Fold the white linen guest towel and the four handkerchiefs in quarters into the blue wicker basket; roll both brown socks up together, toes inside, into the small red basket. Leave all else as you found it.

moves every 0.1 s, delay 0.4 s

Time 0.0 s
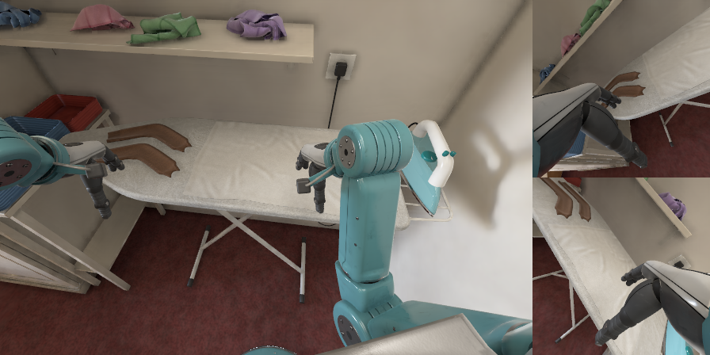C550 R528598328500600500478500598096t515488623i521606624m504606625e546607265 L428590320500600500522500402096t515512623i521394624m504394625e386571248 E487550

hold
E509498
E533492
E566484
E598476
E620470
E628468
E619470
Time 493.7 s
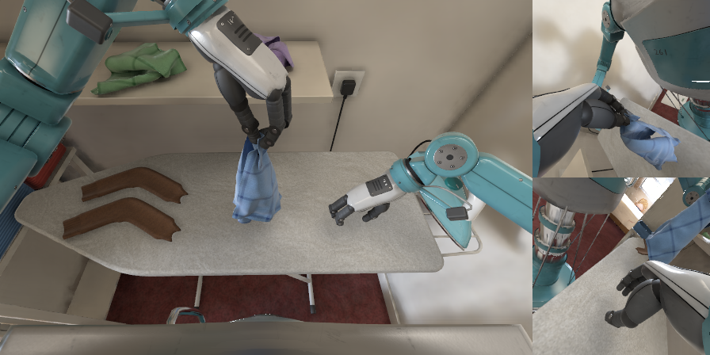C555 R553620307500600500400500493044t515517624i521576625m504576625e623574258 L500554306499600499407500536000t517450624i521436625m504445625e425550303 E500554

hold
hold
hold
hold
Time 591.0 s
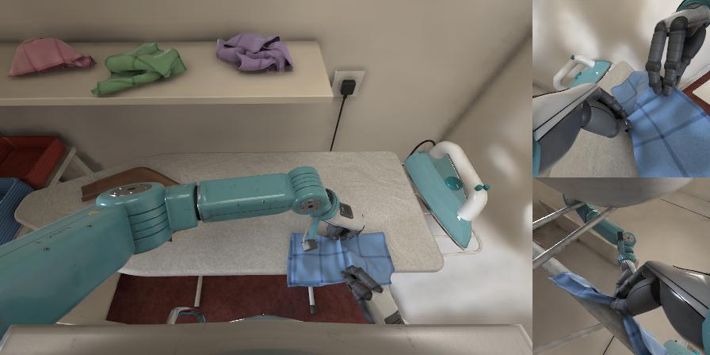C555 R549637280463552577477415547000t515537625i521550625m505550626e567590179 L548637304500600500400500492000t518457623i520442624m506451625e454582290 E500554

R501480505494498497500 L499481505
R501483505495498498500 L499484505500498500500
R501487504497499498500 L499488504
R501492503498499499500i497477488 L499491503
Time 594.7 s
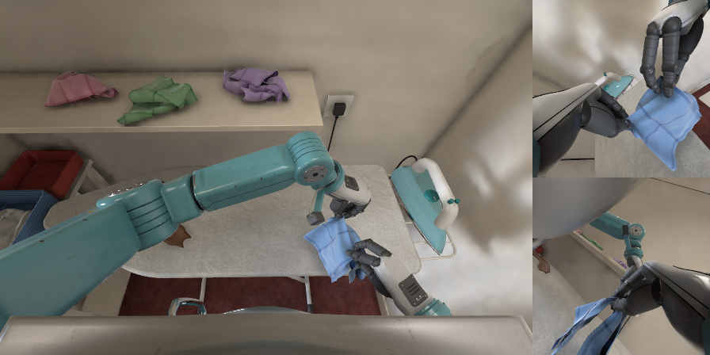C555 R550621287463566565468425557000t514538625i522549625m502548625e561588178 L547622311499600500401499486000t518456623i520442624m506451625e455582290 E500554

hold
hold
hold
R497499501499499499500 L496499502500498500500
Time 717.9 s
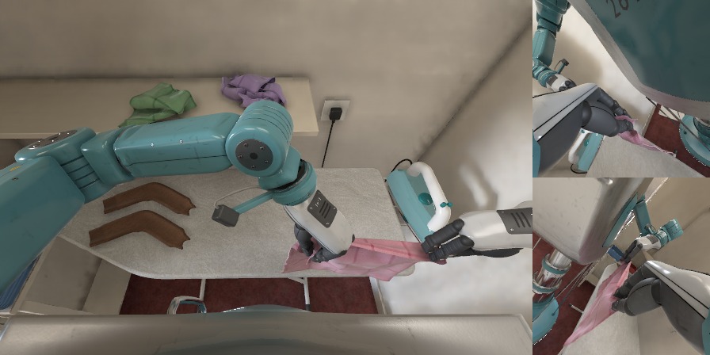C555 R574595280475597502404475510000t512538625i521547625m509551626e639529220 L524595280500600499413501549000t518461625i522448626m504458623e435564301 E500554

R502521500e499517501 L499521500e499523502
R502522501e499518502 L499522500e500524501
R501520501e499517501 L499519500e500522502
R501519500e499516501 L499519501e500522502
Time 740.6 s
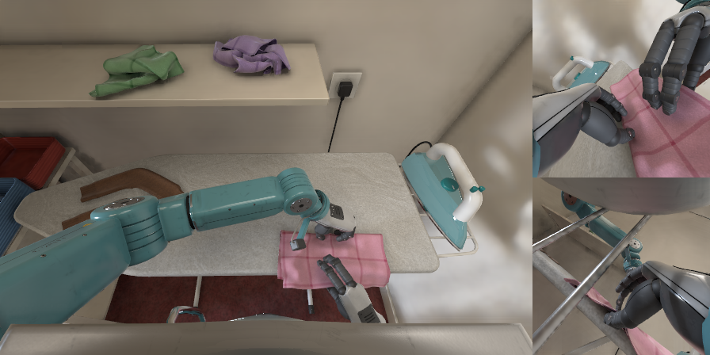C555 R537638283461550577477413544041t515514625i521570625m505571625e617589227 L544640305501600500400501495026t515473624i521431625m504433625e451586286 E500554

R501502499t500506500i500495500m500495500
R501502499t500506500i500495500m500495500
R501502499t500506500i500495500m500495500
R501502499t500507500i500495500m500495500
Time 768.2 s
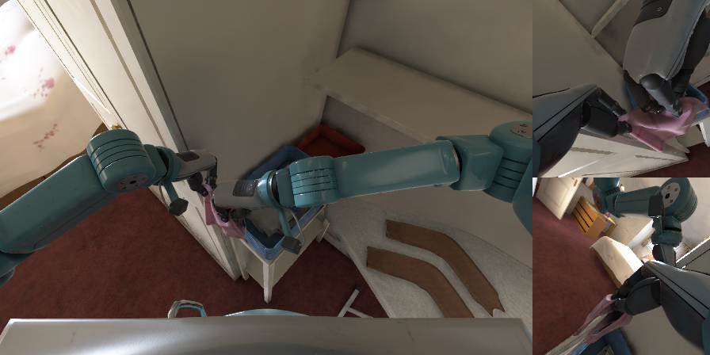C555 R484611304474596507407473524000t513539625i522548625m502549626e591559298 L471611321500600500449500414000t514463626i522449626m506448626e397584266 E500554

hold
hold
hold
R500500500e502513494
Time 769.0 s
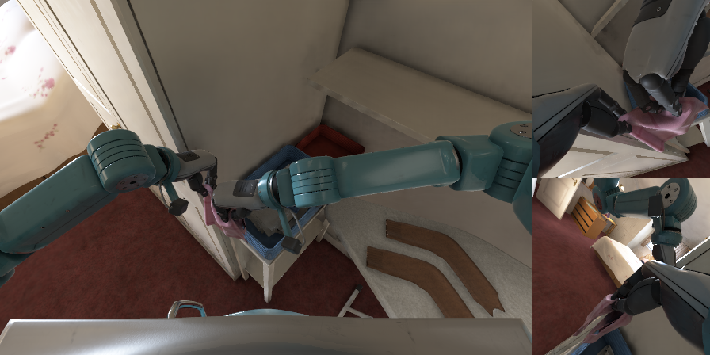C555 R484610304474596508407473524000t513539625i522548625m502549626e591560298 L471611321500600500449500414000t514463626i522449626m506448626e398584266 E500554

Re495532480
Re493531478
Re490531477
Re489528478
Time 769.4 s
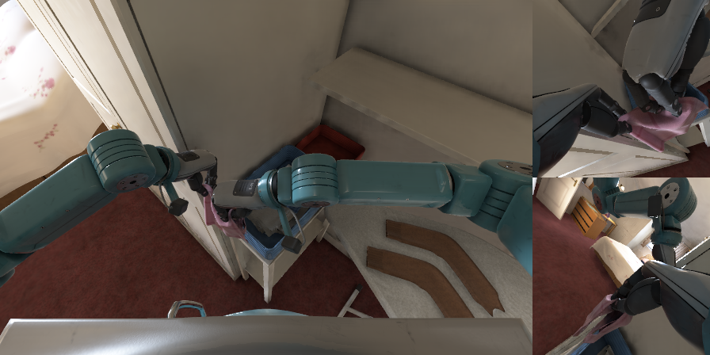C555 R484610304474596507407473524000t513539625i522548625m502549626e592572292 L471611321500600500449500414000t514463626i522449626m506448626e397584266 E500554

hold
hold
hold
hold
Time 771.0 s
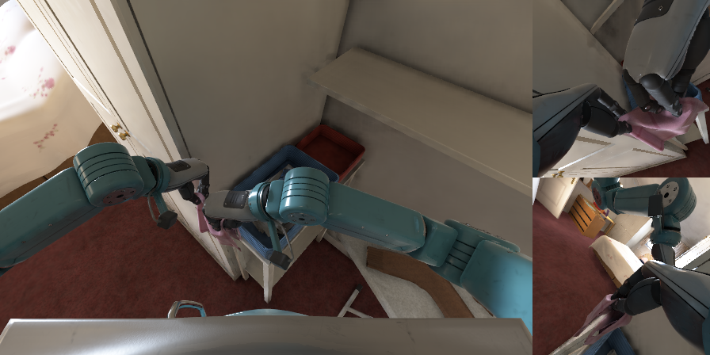C555 R480613300474596508408473527000t513539625i522548625m502549626e584592277 L467613316500600500449500414000t514463626i522449626m506448626e393583261 E500554

R501501500
hold
R500502500 L499501501
R501507500e498510496 L499506501e501508499
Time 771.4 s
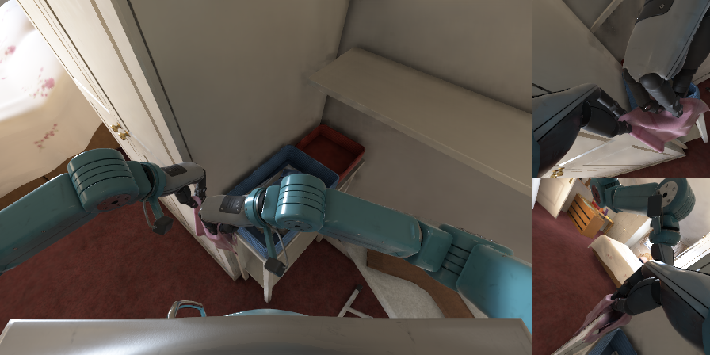C555 R479613298473596508408472528000t513539625i522548625m502549626e582594276 L465613315500600500450500413000t514463626i522449626m506448626e391582259 E500554

R501515500e498520496 L499515501e502519499
R501523500e499525497 L499522501e502526499
R501527500e499526497 L499526501e503527498
R500526500e499525497 L500525501e502526498
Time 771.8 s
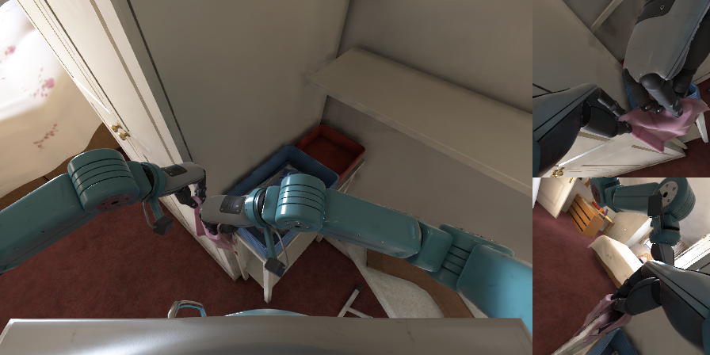C555 R479613298473596508408472528000t513539625i522548625m502549626e582594276 L465613315500600500450500413000t514463626i522449626m506448626e391582259 E500554

R500523499e499524498 L500522501e502525499
R501520499e499523499 L499519501e502524500
R501517500e499523501 L499516501e501523502
R501510500e498519502 L500509501e501519503
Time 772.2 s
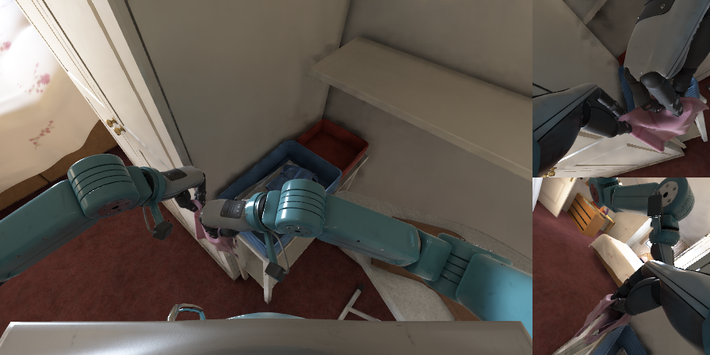C555 R479615297473596508408472528000t513539625i522548625m502549626e582595273 L465615313500600500450500413000t514463626i522449626m506448626e392583256 E500554

hold
hold
R500500499
hold
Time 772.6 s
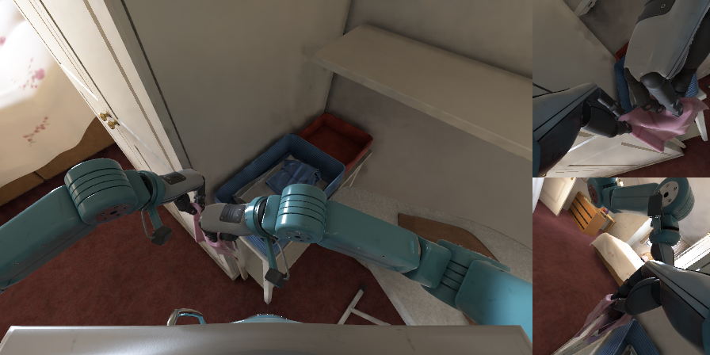C555 R479615295473596508408472528000t513539625i522548625m502549626e581597271 L465615312500600500450500413000t514463626i522449626m506448626e393586254 E500554

L499500501
hold
hold
hold
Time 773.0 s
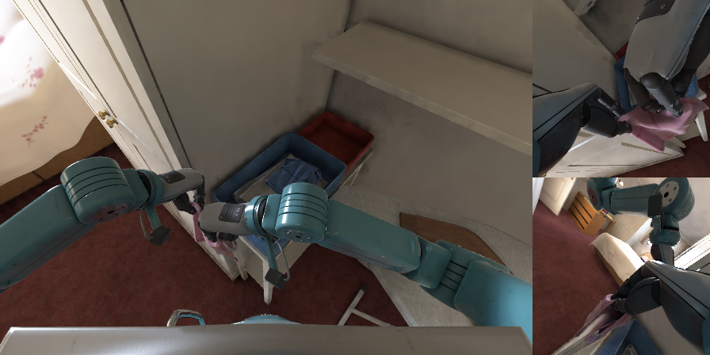C555 R479613294473596508408472528000t513539625i522548625m502549626e581597271 L465613311500600500450500413000t514463626i522449626m506448626e393586254 E500554

hold
hold
hold
hold
hold
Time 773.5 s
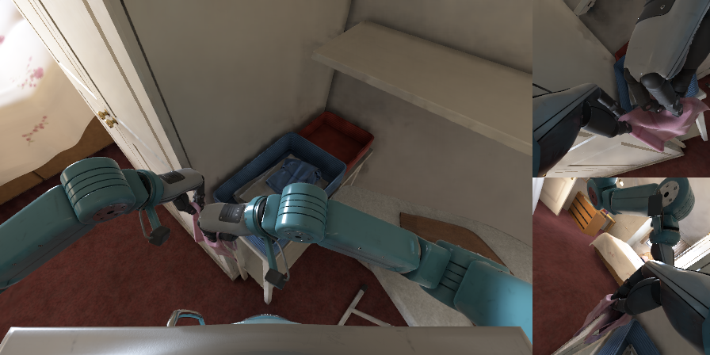C555 R479613294473596508408472528000t513539625i522548625m502549626e581597271 L465613311500600500450500413000t514463626i522449626m506448626e393586254 E500554

hold
hold
hold
hold
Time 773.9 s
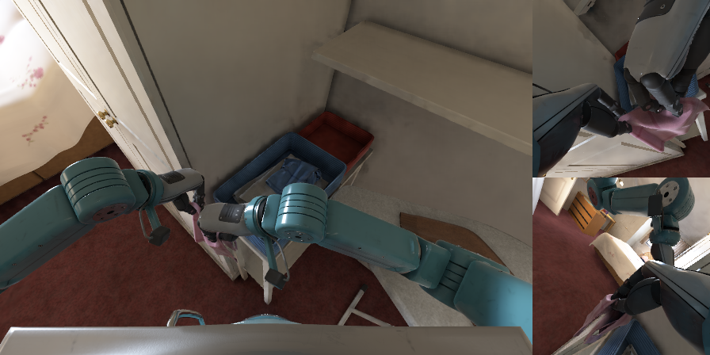C555 R479613294473596508408472528000t513539625i522548625m502549626e581597271 L465613311500600500450500413000t514463626i522449626m506448626e393586254 E500554

R503501502500501500500 L502500503
R506502505 L505501506
R509503508499502501500 L508502509
R511504510499503501500 L510503512500500499500
R514505512500504501500 L512504514
R516506515501504501500 L513505516501499500500
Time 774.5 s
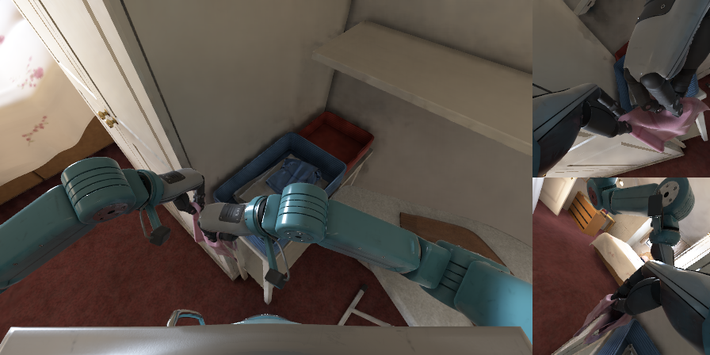C555 R479613295473596509408472528000t513539625i522548625m502549626e581597271 L466613311500600500450500413000t514463626i522449626m506448626e394586254 E500554

R517507516500504502500 L515505516501499500500
R517507515500504502500 L515505516501500499500
R516507515500505502500 L514506516
R516508514501505501500 L514506516501500499500
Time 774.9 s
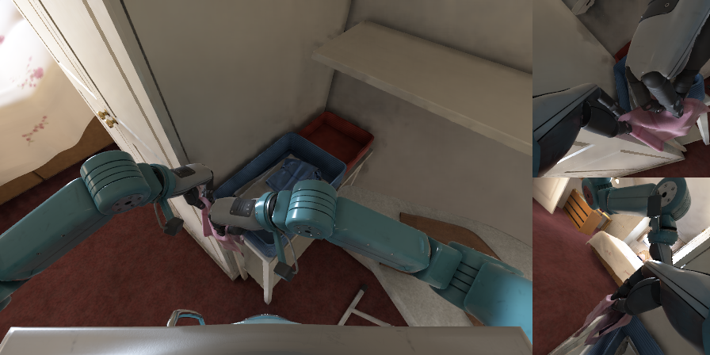C555 R483615299472596510410471531000t513539625i522548625m502549626e585597269 L470615316501600500450500413000t514463626i522449626m506448626e398589258 E500554

R516509514501504502500 L515507516
R517509515501504503500 L515508515
R517509514501505502500 L515508515501500499500
R517510513501505502500 L515508515502500499500
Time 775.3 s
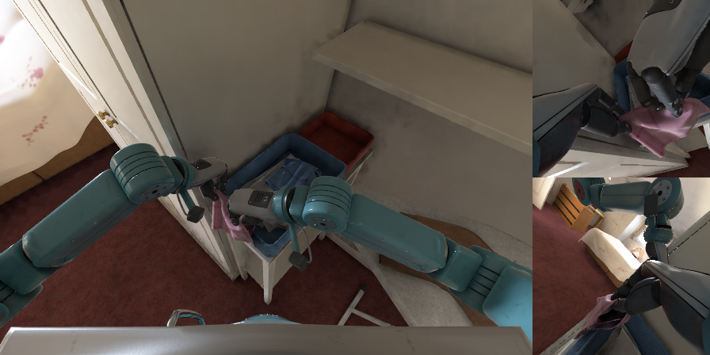C555 R489617305470595512412468536000t513539625i522548625m502549626e591596267 L475617322501600501450501413000t514463626i522449626m506448626e405592263 E500554

R517510514501505503500 L514508515
R517509514501504503500 L514508515501500499500
R517509515501504502500 L515507516501500499500
R516508515501504501500 L515506516
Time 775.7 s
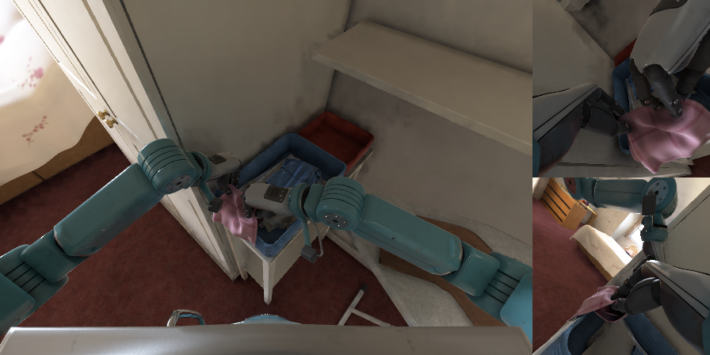C555 R495620311468593515416464540000t513539625i522548625m502549626e597595264 L482620328502600501450502413000t514463626i522449626m506448626e412593267 E500554

R516507515501504501500 L515505516501499499500
R517506515501503501500 L515505516
R517506516500503500500 L515505516502500499500
R517506516500503500500 L515504516
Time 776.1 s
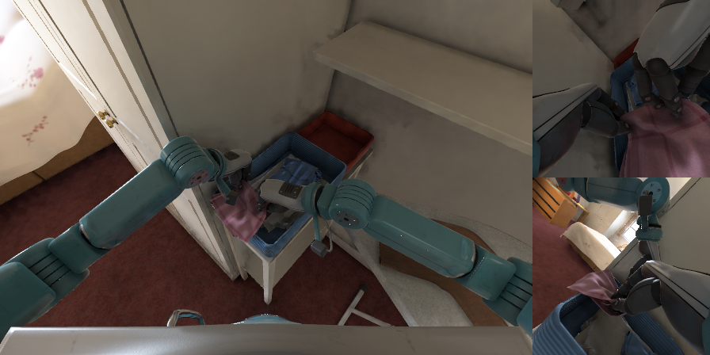C555 R503624318465592519420460545000t513539625i522548625m502549626e601593262 L489625335503600503450504413000t514463626i522449626m506448626e419595270 E500554

R517505516500504501500 L515504516501500499500
R517505516501504501500 L515503517501500499500
R517505516 L515503517
R517505516500502500500 L515503516501500499500
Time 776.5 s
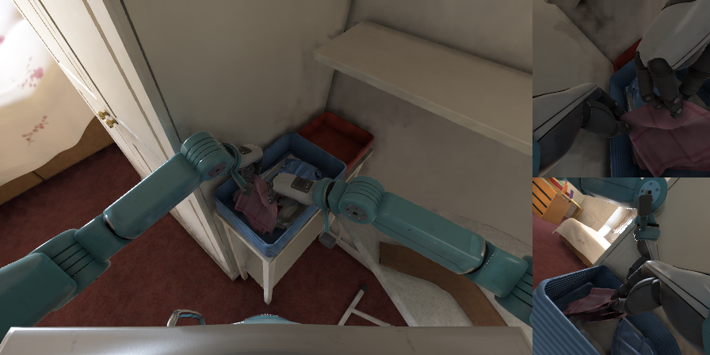C555 R509627323464591522423458548000t513539625i522548625m502549626e605591262 L495627341504600503451505413000t514463626i522449626m506448626e426595274 E500554

R517504516500503500500 L515503517
R517504516 L514503517501500499500
R516504516 L514503517
R516504517500502500500 L514503517
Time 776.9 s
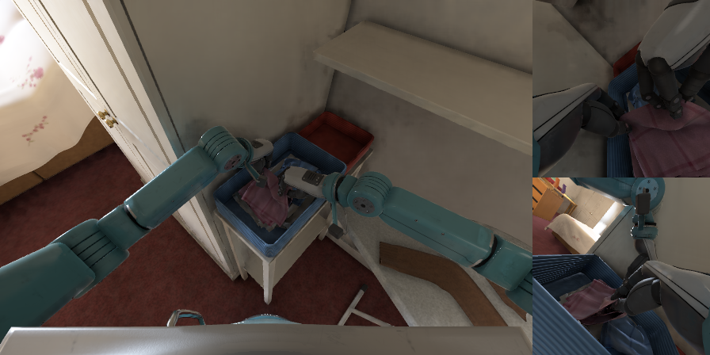C555 R516629331464590524426457551000t513539625i522548625m502549626e607588264 L503629348505600505451507413000t514463626i522449626m506448626e433593278 E500554

R515503516 L513502516501500500500
R513503514500502499500 L511501514502500499500
R511502511 L508501511
R508502507 L505501508
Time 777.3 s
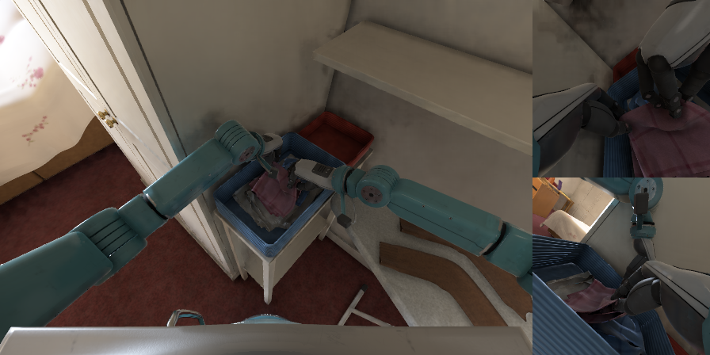C555 R522630337464590525427456552000t513539625i522548625m502549626e610583267 L508630354507600505451508413000t514463626i522449626m506448626e441591282 E500554

R505501504
L500499502
R502501501499501500500
hold
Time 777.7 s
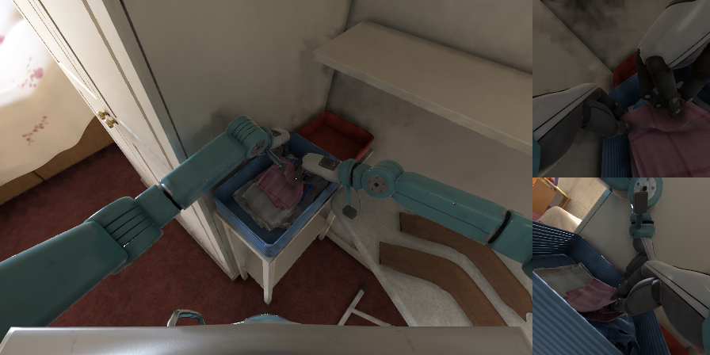C555 R527632344465590526428457554000t513539625i522548625m502549626e611580270 L514632361507600507451509413000t514463626i522449626m506448626e447588285 E500554

hold
L500500502
R503502501 L501501503
R504503503499500499500 L502501503
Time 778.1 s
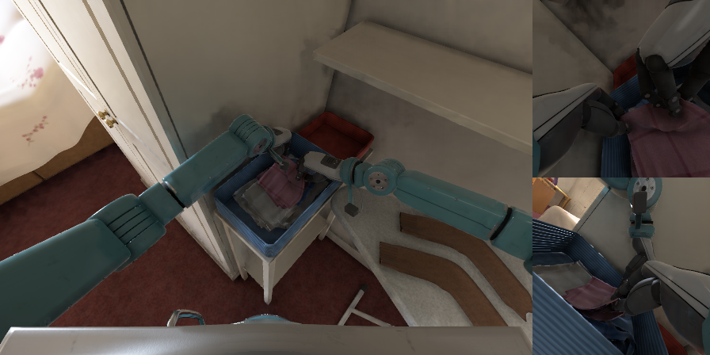C555 R528632345465590526428457554000t513539625i522548625m502549626e611579271 L515632362507599507451510413000t514463626i522449626m506448626e448587285 E500554

R505503504 L503502504
R505503503499501499500 L503502504
R505504503 L503502503
R505504504499501498500 L503502504
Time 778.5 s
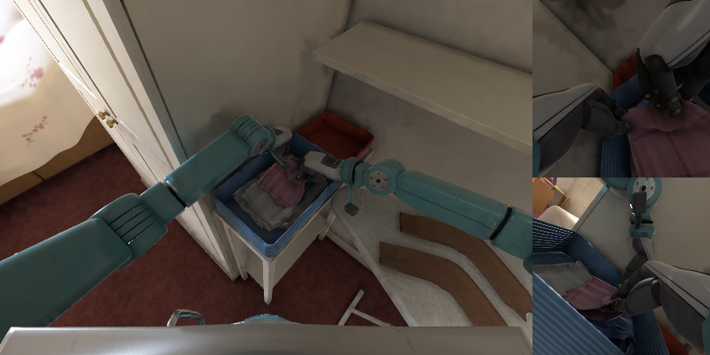C555 R528632345465590526428457555000t513539625i522548625m502549626e611579271 L515632362507599507451510413000t514463626i522449626m506448626e449587286 E500554

R505504504 L502503504
R505504504499501499500 L503502504
R505504503499501499500 L503503503500500501500e502494505
R505504503499501498500 L503503503e501493506
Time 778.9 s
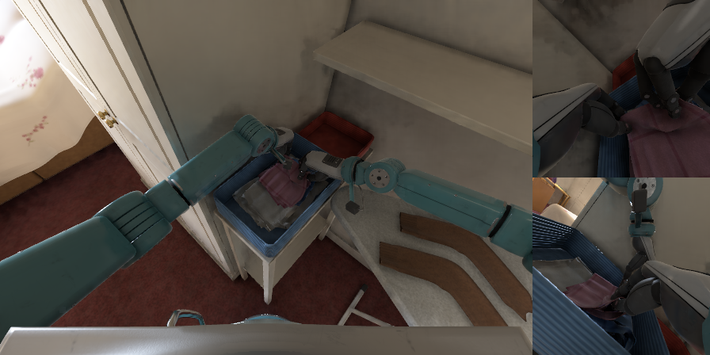C555 R530633346466591525428458555000t513539625i522548625m502549626e610579272 L517633363507599507451510413000t514463626i522449626m506448626e451586286 E500554

R505505503499501498500 L502503504e502494504
R504505504498501498500 L502503504e503495503
R504505503498501497500 L502504503e503495503
R505505503498501497500 L502504503
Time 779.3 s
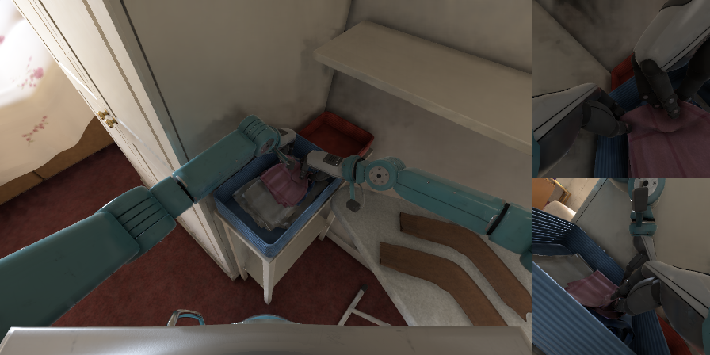C555 R531635348468592524428460556000t513539625i522548625m502549626e610579273 L518635364507600507451509414000t514463626i522449626m506448626e453584287 E500554

R505505503498501497500 L502503504
R504505503497501497500 L502504504
R504506503497501497500 L501505503e502495504
R504506502498501497500 L501504503e500494504
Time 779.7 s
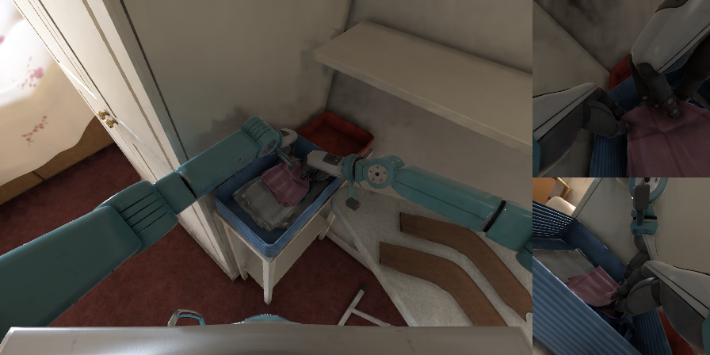C555 R532636349471593522427463557000t513539625i522548625m502549626e609579274 L519636365507600507451509413000t514463626i522449626m506448626e454582289 E500554

R503504501498501498500 L500503503e501495503
R503503501499501498500 Le501496502
hold
R502502500 L499500501
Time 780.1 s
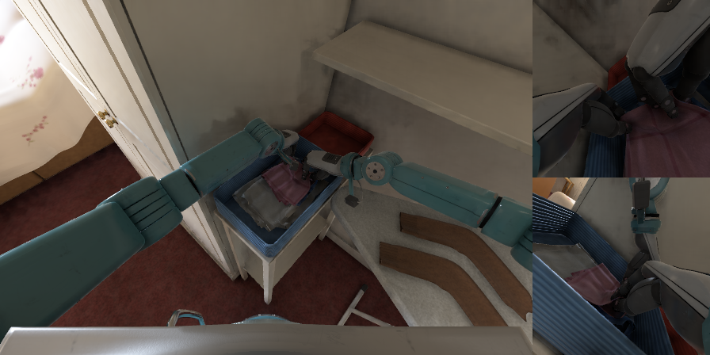C555 R534639350475595519426468559000t513539625i522548625m502549626e608578275 L521639366507600507451509414000t514463626i522449626m506448626e456581290 E500554

hold
hold
L500500500
hold
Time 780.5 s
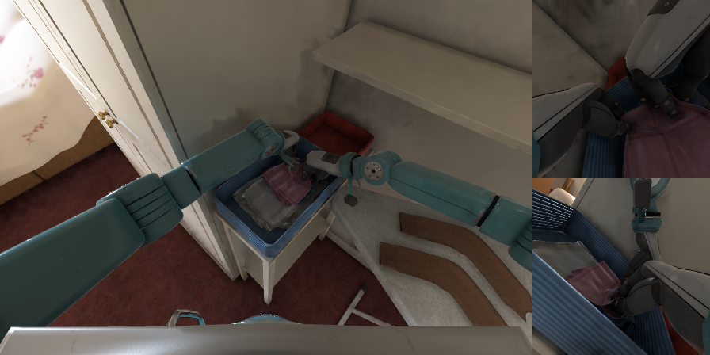C555 R534639350477595519426470560000t512539625i522548625m502550626e607578276 L521640367507600507451509413000t514463626i522449626m506448626e457579291 E500554

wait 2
Rt506533484i497480489 L499499501t505465484i496522489m499511494
R501500501t505521491i498490495m502495496 L499499502t503477490i498512494m499504496
Rt503503498i499506501m501506499 Lt502497497i499496499m499493499e497496504
R500500501t503493500i500514502m501511500 Lt501508499i499489500m500488500
Rt503491500i500513500m501512499 Lt501510499i499483500m500487500
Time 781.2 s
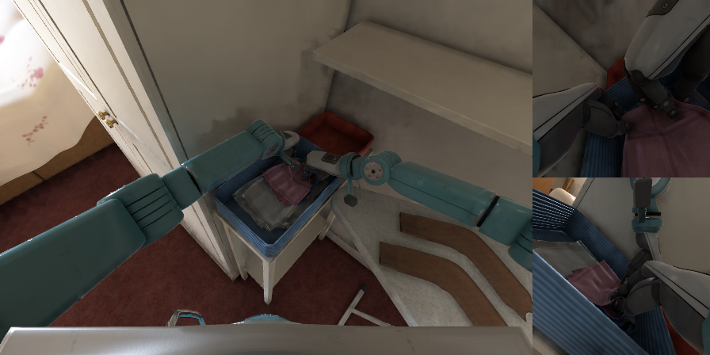C555 R534640350477595519426470560000t513539625i522548625m502549626e607578276 L521640367507600507451509413000t514463626i522449626m506448626e457579291 E500554

R499499502t503490500i500512499m502509499 L500500499t500511500i499487499e498496502
R499499502t501495500i500504499m501503499 Lt500505500i499495499m500497500e497495503
Rt500499500i500501500 Lt500501500i500501500
Ri500498500
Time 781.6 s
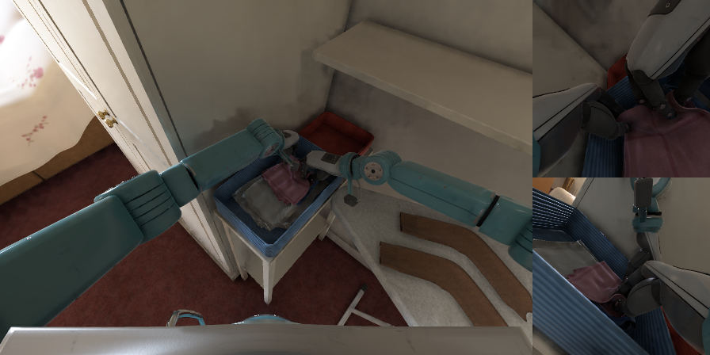C555 R534640350477596518426471560000t513539624i521554626m503555626e607578276 L521639367506600507451509413004t515462624i522445625m504443625e456578292 E500554

hold
hold
R501497498 L500496500e496496503
R504495496 L501491499e493494505
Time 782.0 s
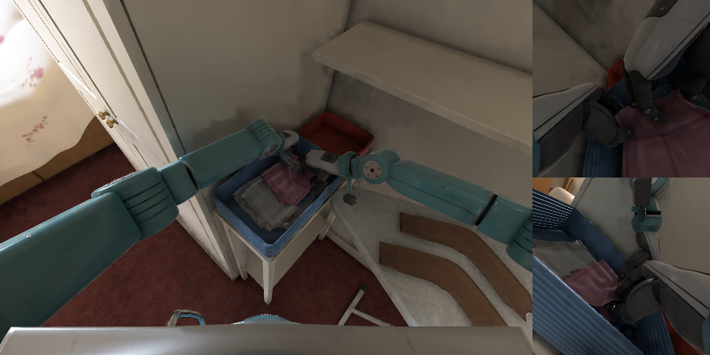C555 R534640351477596518426471560018t516531624i521564625m504563625e607578276 L521639367507600507451509413023t515472624i521434625m504435625e456577293 E500554

R507492493 L501486498e490493506
R509488491 L500483497e488494505
R509484488498501499500 L498483493
R507481487497502498500 L496484489500500499500
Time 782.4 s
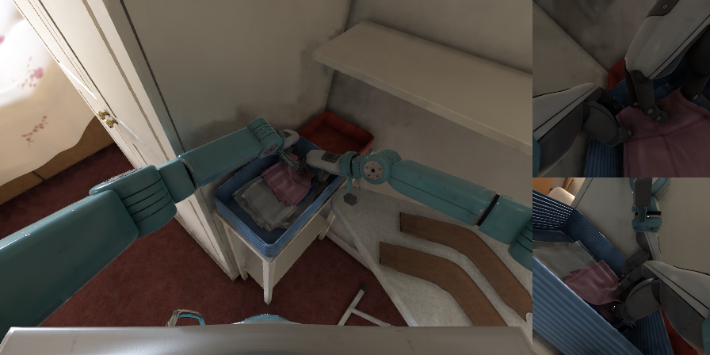C555 R534639350477596519426470560016t515531624i521563625m504562625e607578276 L521638367507600507451509413022t515471624i521435625m504435625e455576293 E500554

R505479485498503498500 L493485485
R503479484498503497500 L490487482501501499500
R502480483498503497500 L489488480
R501481483498503498500 L488490480
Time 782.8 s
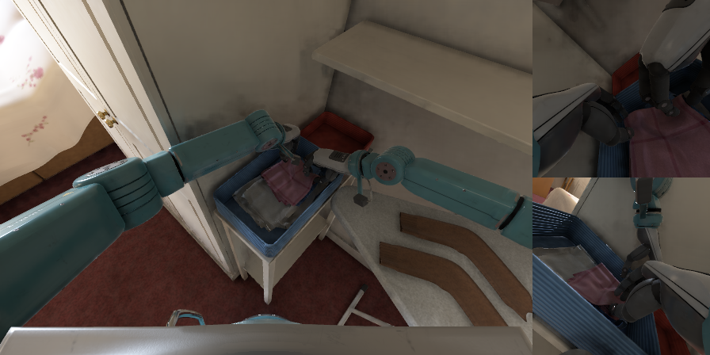C555 R538633346478596517426472562016t515531624i521562625m504562625e612576273 L520631365507600507451510413021t515471624i521435625m504435625e450574295 E500554

R502484482498503498500 L487491481
R502487482498503498500 L487492482499501501500e481505493
R502488482498503499500 L487492482
R502488482498503499500 L486492482498502501500
